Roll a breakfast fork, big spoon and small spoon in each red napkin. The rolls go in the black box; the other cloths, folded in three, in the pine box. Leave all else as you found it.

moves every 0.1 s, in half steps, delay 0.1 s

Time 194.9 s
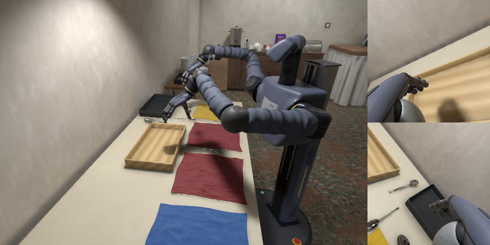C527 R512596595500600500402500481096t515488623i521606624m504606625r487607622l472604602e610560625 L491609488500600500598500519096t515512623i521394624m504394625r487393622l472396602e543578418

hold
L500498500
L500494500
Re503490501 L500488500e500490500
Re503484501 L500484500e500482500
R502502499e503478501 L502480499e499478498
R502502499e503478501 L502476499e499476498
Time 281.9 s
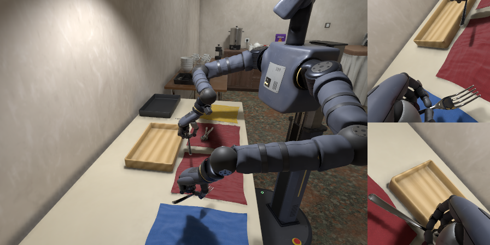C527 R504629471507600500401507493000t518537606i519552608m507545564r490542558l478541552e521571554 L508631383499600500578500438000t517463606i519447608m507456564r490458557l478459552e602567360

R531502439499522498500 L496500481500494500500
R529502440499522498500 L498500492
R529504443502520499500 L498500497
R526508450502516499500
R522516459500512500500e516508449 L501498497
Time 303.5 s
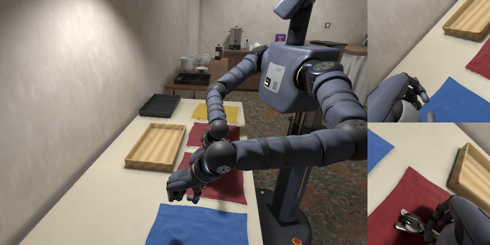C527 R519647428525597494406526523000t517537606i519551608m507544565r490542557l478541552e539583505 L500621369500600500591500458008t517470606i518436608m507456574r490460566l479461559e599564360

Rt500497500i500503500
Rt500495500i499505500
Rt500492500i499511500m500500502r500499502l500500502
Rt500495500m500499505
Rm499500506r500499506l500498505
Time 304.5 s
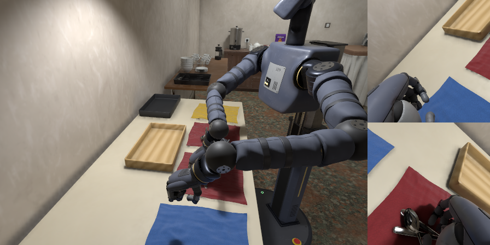C527 R519647428525597494406526523008t517530607i518563608m506544573r490541564l479539559e539583505 L500621369500600500591500458008t517470606i518436608m507456574r490460566l479461559e599564360

Rr500500502
hold
R500498500
R501494502
R499488503
R499480503e490486503
R499474503
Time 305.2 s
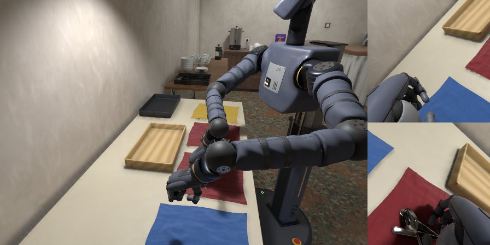C527 R519645428525597494406526523008t517531607i518563608m506544574r490541566l479539559e538582506 L500621369500600500591500458008t517470606i518436608m507456574r490460566l479461559e599564360

R500472504
R499470510500496500500
R499466517499492503500
R498462524501488506500
R498458532501484506500
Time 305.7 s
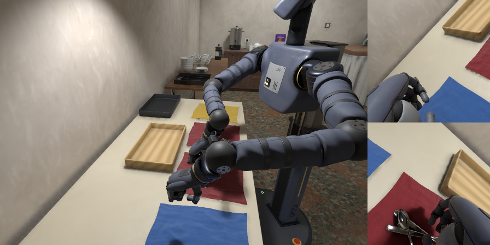C527 R518637431524597495405524519008t517531607i518563608m506544574r490541566l479539559e535579509 L500621369500600500591500458008t517470606i518436608m507456574r490460566l479461559e599564360

R499456533501482506500
R499458533500482507500
R499466529501484506500e477476532
R498476520502488503500
R499486510501494502500
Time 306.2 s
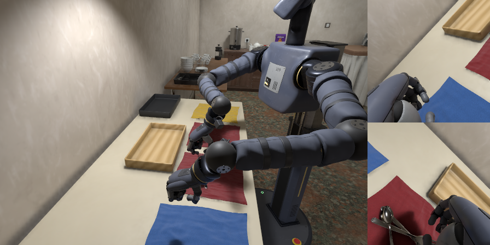C527 R518627439518598499402518505008t517531607i518563608m506544574r490541566l479539559e528574519 L500621369500600500591500458008t517470606i518436608m507456574r490460566l479461559e599564360

hold
hold
hold
R501494502 L500494500
R501482502e500482500 L500482500e500482500
R500466500e500464500 L500464500e500464500
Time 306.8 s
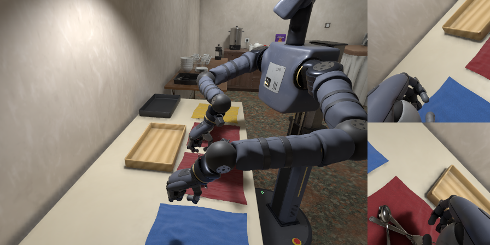C527 R518625440518598499402518503008t517531607i518563608m506544574r490541566l479539559e527572520 L500620369500600500591500458008t517470606i518436608m507456574r490460566l479461559e599564360

R500454500e500456500 L500454500e502454499
R501456502e500458500 L501456502e502458499
R501464502e500462500 L500464500e500462500
R500480500e500476500 L500480500e501474502
Le500490500
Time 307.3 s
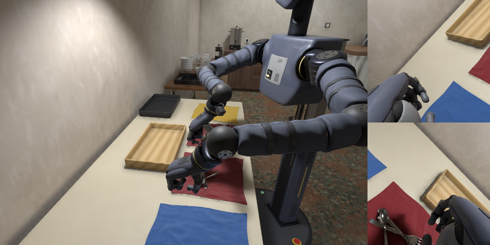C527 R518615440518598499402518503008t517531607i518563608m506544574r490541566l479539559e526562520 L500610369500600500591500458008t517470606i518436608m507456574r490460566l479461559e599553360

hold
R500500500
hold
hold
B500500497
B500500490
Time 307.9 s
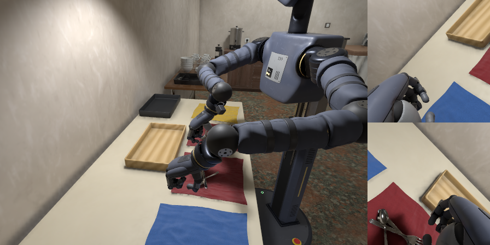C527 R518614440518598499402518503008t517531607i518563608m506544574r490541566l479539559e527561520 L500609369500600500591500458008t517470606i518436608m507456574r490460566l479461559e599552360

B500500480
L498500504 B500500470
R498500504 B500500461
L498498504 B500500452
B500500445
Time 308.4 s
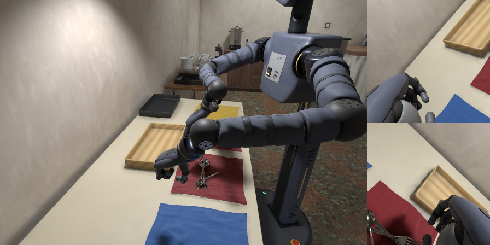C527 R513614449518598498402518511008t517531607i518563608m506544574r490541566l479539559e529561529 L490610380500600500587500451008t517470606i518436608m507456574r490460566l479461559e588552363

L499498503 B500500438
B500500432
B500500427
R500500504 L499500503 B500500423
B500500420
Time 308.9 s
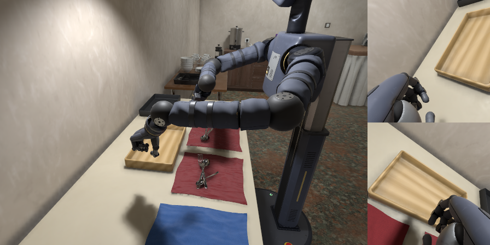C527 R505614477517598494408518534008t517531607i518563608m506544574r490541566l479539559e539561551 L466609416500600500573500432008t517470606i518436608m507456574r490460566l479461559e558552376

B500500418
L501498502 B500500417
R502498499 B500500416
B500500417
B500500420
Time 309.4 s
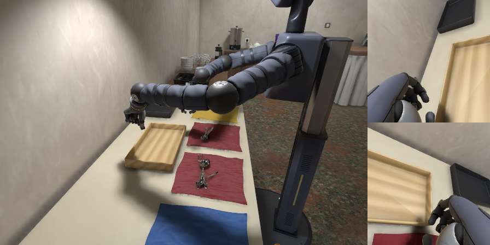C527 R505615515514598489422518560008t517531607i518563608m506544574r490541566l479539559e559561576 L450609469500600500549500413008t517470606i518436608m507456574r490460566l479461559e525552403

B500500424
B500500429
B500500435
L501500497 B500500441
B500500448
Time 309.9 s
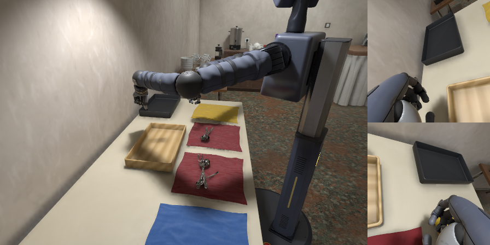C527 R515614548511598486441518579008t517531607i518563608m506544574r490541566l479539559e583561592 L449609518500600500524500403008t517470606i518436608m507456574r490460566l479461559e503552435

B500500456
R499500498 L501498497 B500500465
B500500474
B500500483
R500500496 L498500497
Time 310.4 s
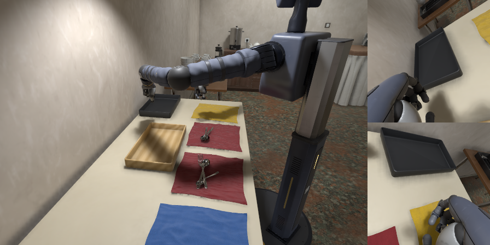C527 R524614565508598484454518587008t517531607i518563608m506544574r490541566l479539559e598561597 L454609545500600500509500400008t517470606i518436608m507456574r490460566l479461559e495552455

L498500497 B494500499
B482500501
B467500501
L508492493501500502500 B455500501
B446500501
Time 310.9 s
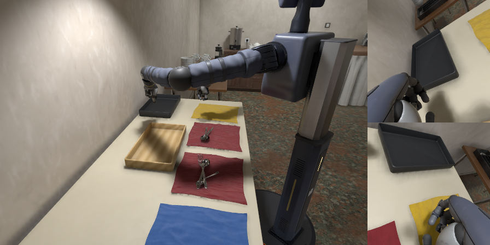C527 R528615561509598484455518587008t517531607i518563608m506544574r490541566l479539559e604561592 L458610543501600499507499400008t517470606i518436608m507456574r490460566l479461559e499552451

B440500501
B437500502
B437500502
B442500501
L502500499 B450500501
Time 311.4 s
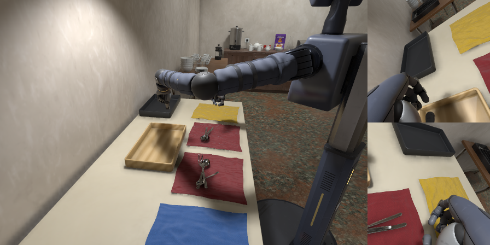C527 R549615536508598484454518587008t517531607i518563608m506544574r490541566l479539559e624561568 L479609517500600500508500400008t517470606i518436608m507456574r490460566l479461559e520552426

R499500503 B461500501
B473500501
B487500500
B497500504
B501500512
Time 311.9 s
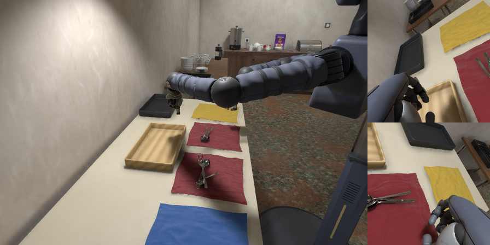C527 R562614521508598485454517587008t517531607i518563608m506544574r490541566l479539559e635561554 L491609502500600500508500400008t517470606i518436608m507456574r490460566l479461559e532552412

B501500524
L500498496 B500500536
B500500546
R500498496 L500498493 B500500555
R499500498500498500500 B500500563
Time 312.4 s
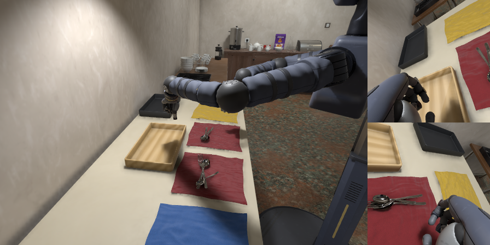C527 R555614511510598485446518582008t517531607i518563608m506544574r490541566l479539559e626561551 L487609485500600500518500402008t517470606i518436608m507456574r490460566l479461559e537552399

B500500569
R501500497 B500500574
L501498497 B500500578
B500500581
B500500582
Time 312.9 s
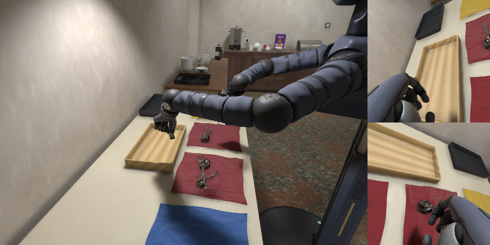C527 R543614481513598488426518565008t517531607i518563608m506544574r490541566l479539559e602561537 L485609438500600500543500409008t517470606i518436608m507456574r490460566l479461559e555552368

B500500581
B500500578
B500500574
B500500569
B500500562
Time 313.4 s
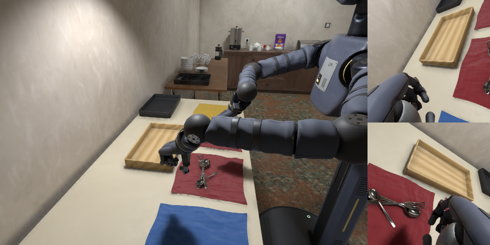C527 R541614444516598493410518541008t517531607i518563608m506544574r490541566l479539559e581561515 L497609386500600500567500426008t517470606i518436608m507456574r490460566l479461559e585552339

B500500554
R499500503 L500500504 B500500544
B500500534
B500500524
R499498505 B500500513
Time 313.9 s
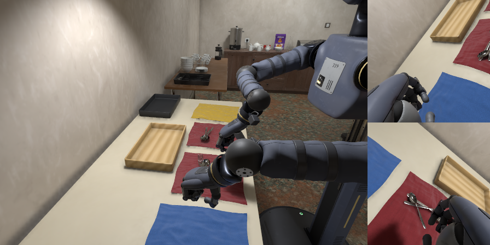C527 R545614421517598496404518523008t517531607i518563608m506544574r490541566l479539559e571561498 L513609356500600500580500439008t517470606i518436608m507456574r490460566l479461559e608552326

L498498504
hold
hold
L500500500
hold
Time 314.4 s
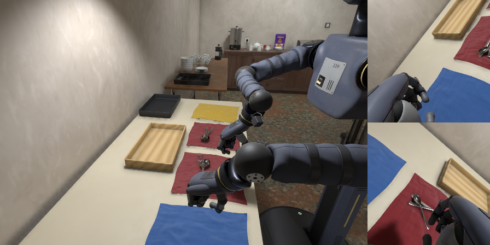C527 R545614419517598496404518521008t517531607i518563608m506544574r490541566l479539559e570561496 L515609353500600500581500441008t517470606i518436608m507456574r490460566l479461559e610552325

hold
Rt500499501i499502502m500500501
Rt501493509i499510511m500501510
Rt501480516i500524517m499511532
Rt499465515i504535513m499541547
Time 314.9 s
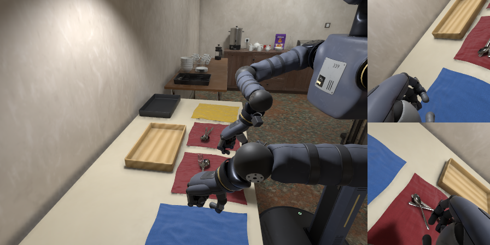C527 R545614419517598496404518521011t517529609i517567612m506544577r490541566l479539559e570561496 L514609353500600500581500441008t517470606i518436608m507456574r490460566l479461559e610552325

Rt499469508i504528505m500554539
Rt498477501i504516500m501545518
Rt498490499i504506499m501525502
Rt498495498i503503499m501513499
Rt499498500
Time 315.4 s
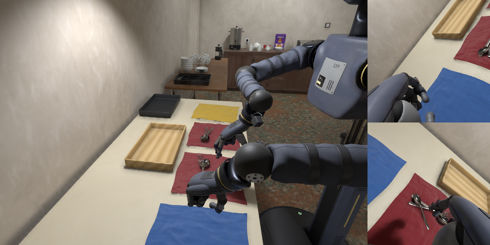C527 R545614419517598496404518521096t516489624i522604625m506599626r490541566l479539559e570561496 L514609353500600500581500441008t517470606i518436608m507456574r490460566l479461559e610552325

hold
Ri500503499
hold
Lt500501501i500499502
Lt501507509i499491511m499499509
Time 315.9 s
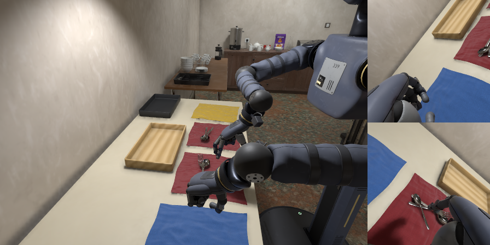C527 R545614419517598496404518521096t515487623i524604625m506606625r490541566l479539559e570561496 L514609353500600500581500441008t517470606i518436608m507456574r490460566l479461559e610552325

Lt501520517i501476517m498488533
Lt501533516i502464513m499461547
Lt500531509i506470505m501441539
Lt498523501i506484500m502456518
Lt497511498i504494499m501475502
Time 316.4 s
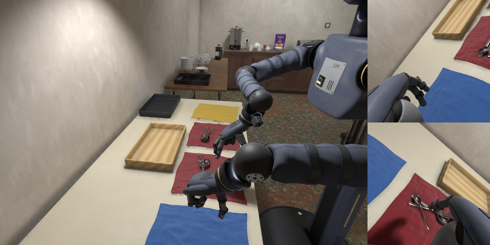C527 R545614419517598496404518521096t515488623i524605624m506606625r490541566l479539559e570561496 L514609353500600500581500441075t518501625i520400625m505422623r490460566l479461559e610552325

Lm500489499
hold
hold
Lm500499500
hold
R496504505501500502500
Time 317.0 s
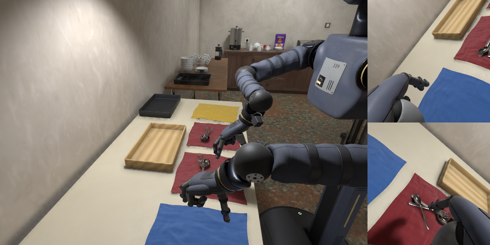C527 R545614419517598496404518521096t515488623i524605624m506606625r490541566l479539559e570561496 L514609353500600500581500441096t515512623i524394624m506393625r490460566l479461559e610552325

R486514511500500504500
R473528521501498509500
R460540531503498512500
R453548538504498514500
R451550539502498515500
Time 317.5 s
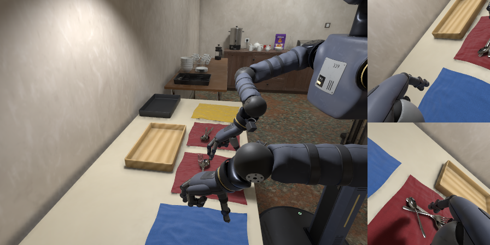C527 R539621424510599498403511520096t515488623i524605624m506606625r490541566l479539559e570563500 L515609353500600500581500441096t515512623i524394624m506393625r490460566l479461559e610552325

R450550537502496515500
R452550536503496517500
R457548533502498515500e503512517
R465544528502500511500
R475536520502500508500
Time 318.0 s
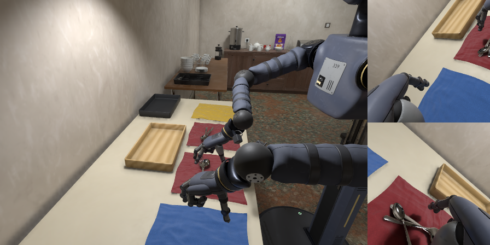C527 R526634433497600500402497518096t515488623i524605624m506606625r490541566l479539559e571568505 L514609353500600500581500441096t515512623i524394624m506393625r490460566l479461559e610552325

R488532512
R496528505
R498526501
R497524502
R495522503
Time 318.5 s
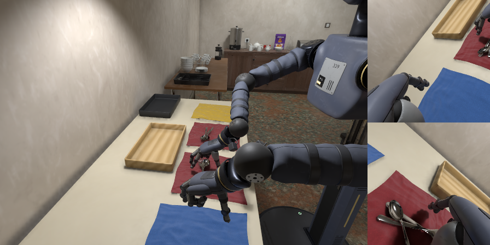C527 R523642436495600501402495518096t515488623i524605624m506606625r490541566l479539559e572571505 L515609353500600500581500441096t515512623i524394624m506393625r490460566l479461559e610552325

R490516503
R483508506
R478500506
R478498506
R478498506
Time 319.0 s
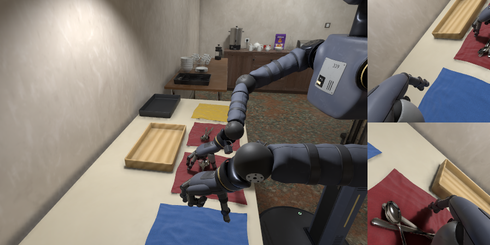C527 R519645437495600501402495518096t515488623i524605624m506606625r490541566l479539559e573573504 L514609353500600500581500441096t515512623i524394624m506393625r490460566l479461559e610552325

R478500506e498492497
R478500506e498492497
R478500506e498494497
R480500505
R484498505
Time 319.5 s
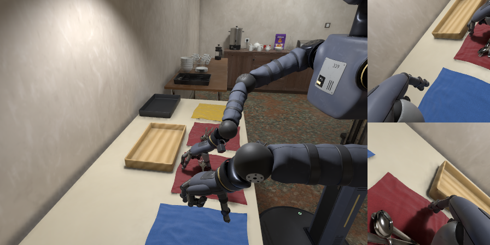C527 R513645438495600501402495518096t515488623i524605624m506606625r490541566l479539559e572572503 L515609353500600500581500441096t515512623i524394624m506393625r490460566l479461559e610552325

R492500502
R498500501
hold
hold
R503496498
R506492494
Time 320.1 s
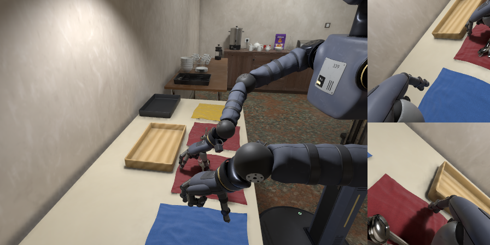C527 R511645439495600501402495518096t515488623i524605624m506606625r490541566l479539559e572571503 L514609353500600500581500441096t515512623i524394624m506393625r490460566l479461559e610552325

R512488488
R516488484e505508497
R519492481e510518497
R523498479e513524494
R522502482e512522493
